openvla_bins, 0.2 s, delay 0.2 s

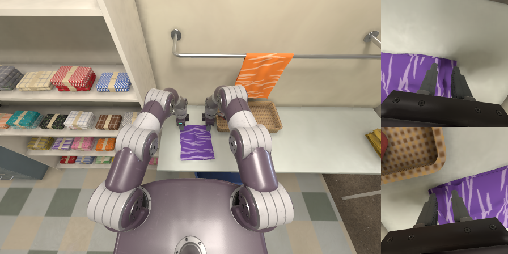R 113 -3 979, 0 54 84, -4 84 -54, 30. L -54 -5 981, 0 53 85, 3 -85 53, 30. Base. Head 0 57. Camera 877, 0 -54 -84

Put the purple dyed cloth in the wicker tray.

125 138 117 127 141 152 82 127 126 127 128 139 145 81 128 128 128 128 128
